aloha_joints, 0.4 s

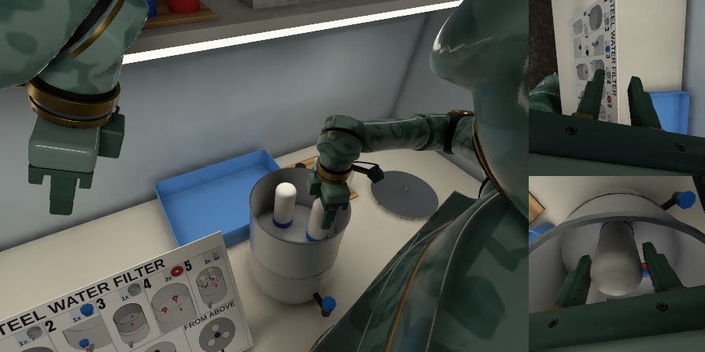R joints 51 54 -62 133 -156 125 153, 319 -220 242, 0 0 -100, -81 59 0, 58. L joints 132 34 -103 111 -122 127 89, 416 192 521, 26 33 -91, 88 -46 9, 28. Torso joints 454. Base. Camera 91 195 784, 51 -51 -69, -68 -73 3
[2.309, 0.590, -1.805, 1.944, -2.137, 2.223, 1.562, 0.25, 0.889, 0.946, -1.074, 2.318, -2.716, 2.175, 2.669, 0.53, 0.454, 0.000, 0.000, 0.000]

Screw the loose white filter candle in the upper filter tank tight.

[2.308, 0.591, -1.805, 1.944, -2.138, 2.223, 1.562, 0.25, 0.956, 0.964, -1.169, 2.312, -2.657, 2.087, 2.300, 0.57, 0.454, 0.000, 0.000, 0.000]
